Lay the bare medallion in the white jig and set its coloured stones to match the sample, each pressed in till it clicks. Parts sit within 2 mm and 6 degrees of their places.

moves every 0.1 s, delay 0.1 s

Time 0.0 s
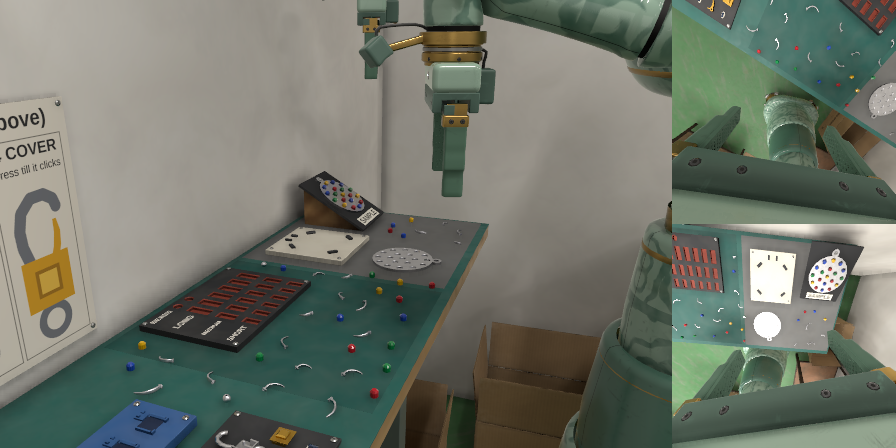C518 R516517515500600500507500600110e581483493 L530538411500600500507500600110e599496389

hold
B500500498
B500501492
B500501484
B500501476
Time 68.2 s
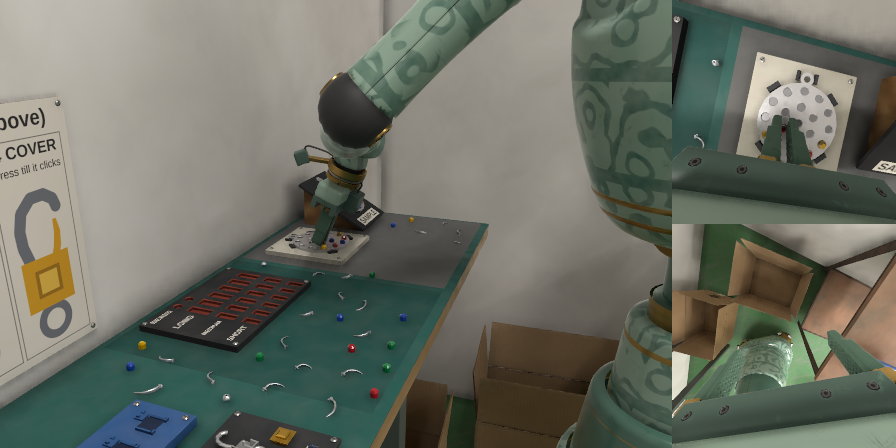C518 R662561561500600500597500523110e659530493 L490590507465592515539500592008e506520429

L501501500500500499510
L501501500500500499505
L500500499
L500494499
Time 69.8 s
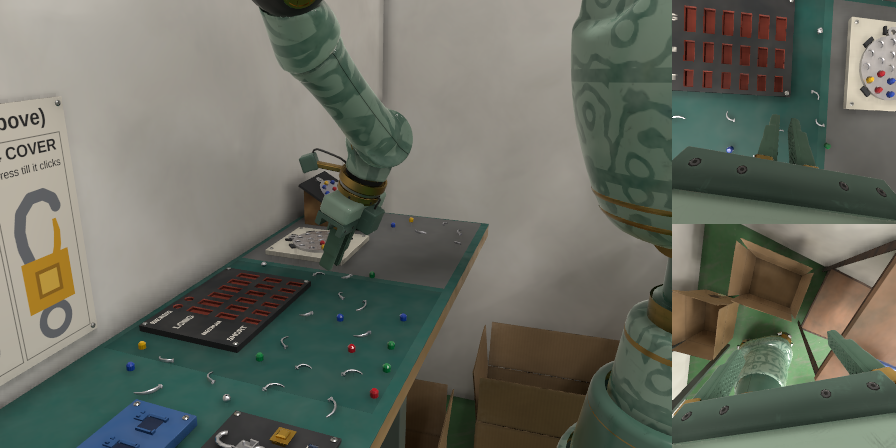C518 R661561560500600500597500523110e659530493 L497583456468592522555500584013e487477407

L509500447499506499500e490471527
L508500446500506499500e496485512
L506500446500505500500
L506506451500505500500
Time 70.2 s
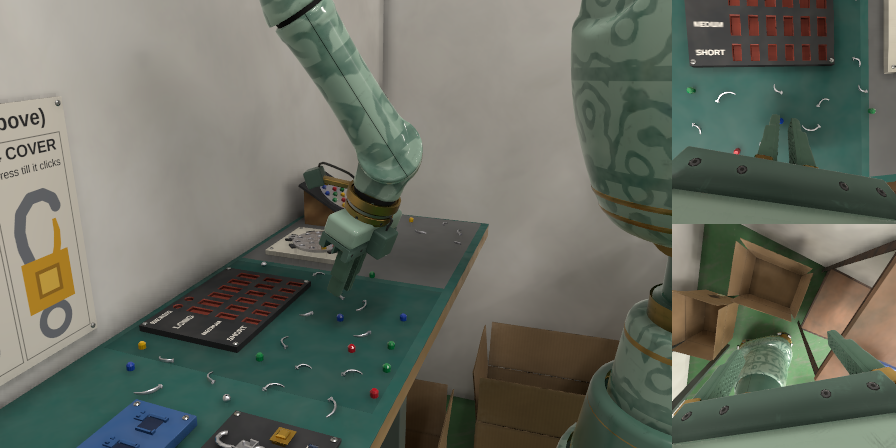C518 R662561561501600500597500523110e659530493 L500584433471593524562499578013e485468414

L506512458500505500500
L505513469500505500500
L504512478499504501500
L502507489
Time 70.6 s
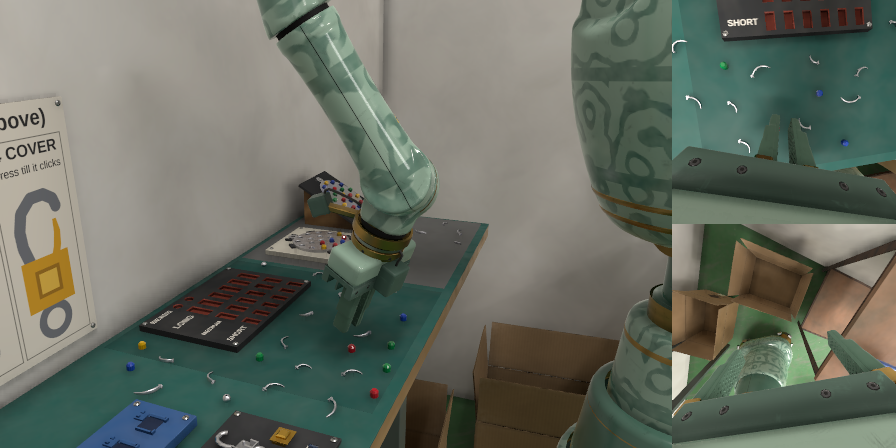C518 R661561560500600500597500523110e659530493 L502589418472593526568500573013e487473407

hold
hold
hold
hold
hold
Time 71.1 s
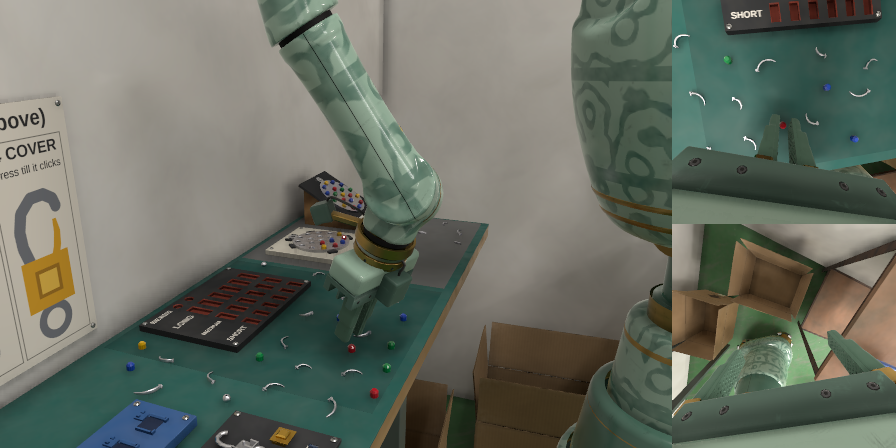C518 R661561561500600500597500523110e659530493 L503590418472593526568500573013e487474406

L500500501
hold
hold
hold
L500504501501500500504
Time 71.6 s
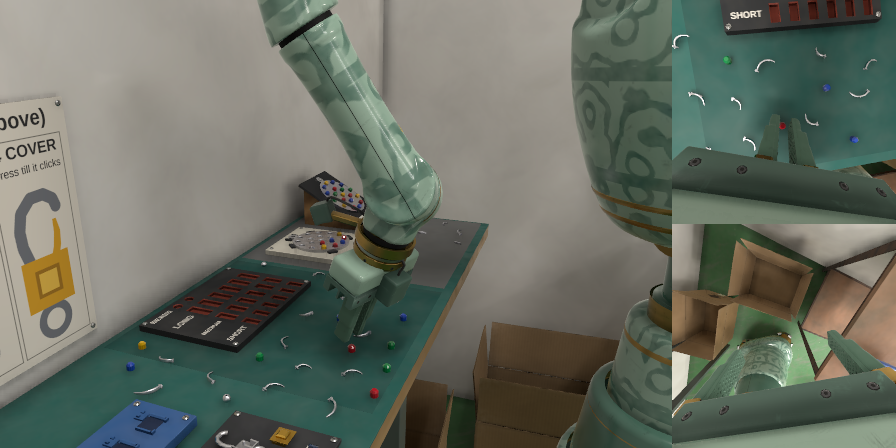C518 R661561561500600500597500523110e659530493 L502590418472593526568500573013e487474406

L499509502
L499510501e503508495
L500508500e502507497
L500505500
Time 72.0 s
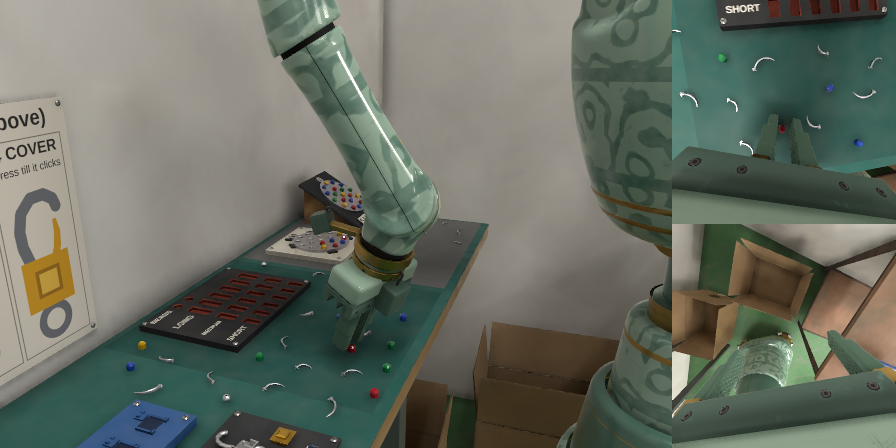C518 R661561560500600500597500523110e659530493 L502594418472592526568500573017e488477403

hold
hold
hold
hold
L501499500500500500483
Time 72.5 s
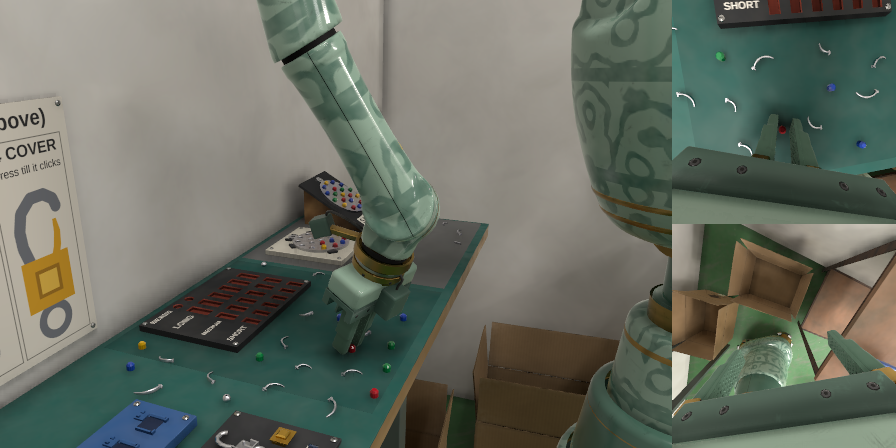C518 R661561561500600500597500523110e659530493 L502594418472592526568500573017e488477403

hold
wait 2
L500499500
L500493500
L499486502
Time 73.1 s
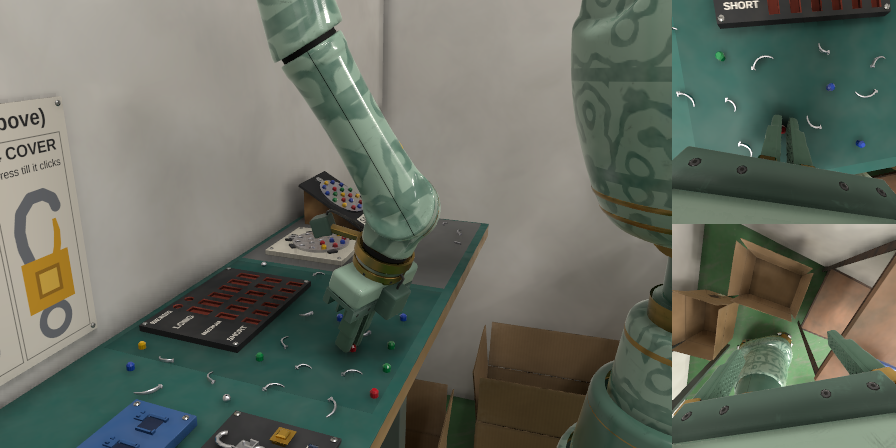C518 R661561561500600500597500523110e659530493 L502594418472592526568500573008e488476404

L498481511500499500500
L498480523500498500500
L497484537500496500500
L495488546500495500500
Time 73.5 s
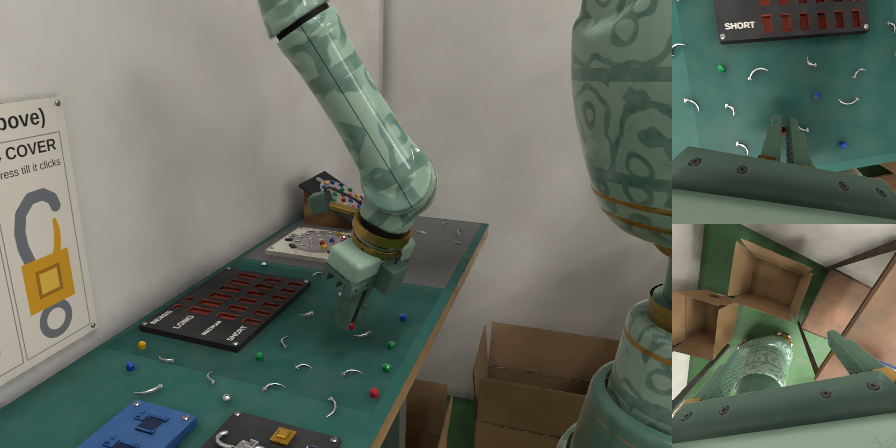C518 R661561561500600500597500523110e659530493 L502586425471592525566500575008e485470411

L495493550500495500500
L495498551500495500500
L496500552500495500500
L495500552500495500500
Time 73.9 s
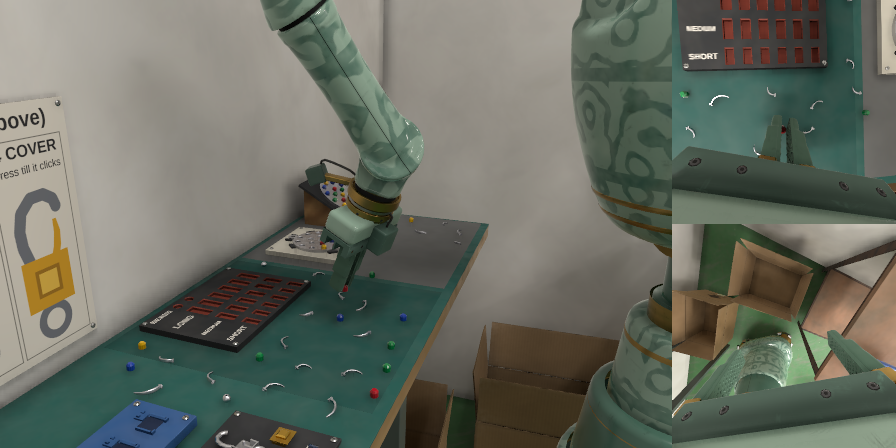C518 R661561561500600500597500523110e659530493 L499583447469592523560500580008e486473410

L495500552501495500500
L495500552501495500500
L496500551500495500500
L496500552500495500500
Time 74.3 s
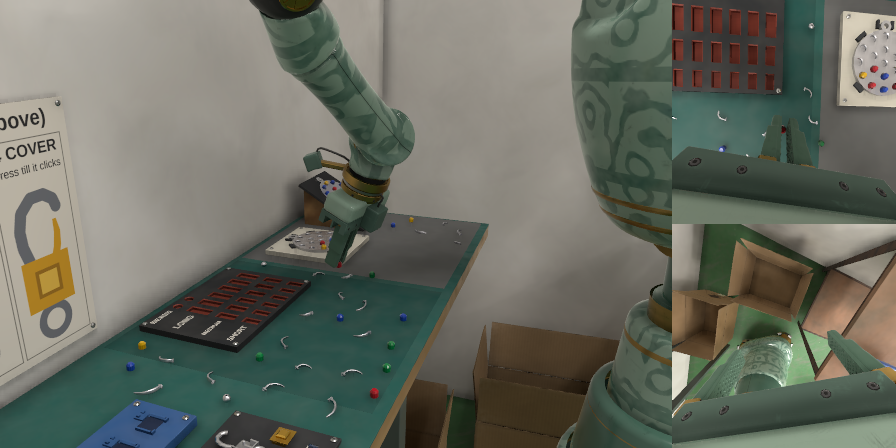C518 R661561561500600500597500523110e659530493 L497583470468592521554500584008e490491407

L496499552500495500500
L496499552500495500500
L496500552501495501500
L496500551501495501500
